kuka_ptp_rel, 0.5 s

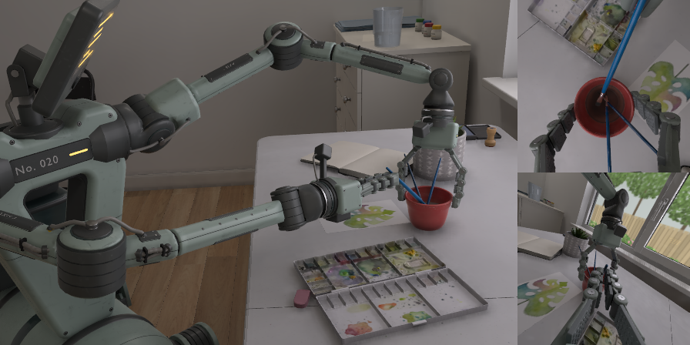R joints 82 -19 -98 69 -29 -7 -76, 465 493 139, 14 99 -9, 98 -12 18, 4. L joints -29 112 5 64 138 -78 84, 488 611 59, 11 -29 -95, -94 -35 0, 96. Torso joints 237. Camera 1019 -343 573, -68 62 -38, 69 72 -7

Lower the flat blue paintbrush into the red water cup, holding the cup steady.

R: PTP_REL {A1 -2.71, A2 -1.01, A3 0.99, A4 -2.52, A5 -2.01, A6 1.42, A7 -0.94}
R: GRIP(0.2)
L: GRIP(92.0)
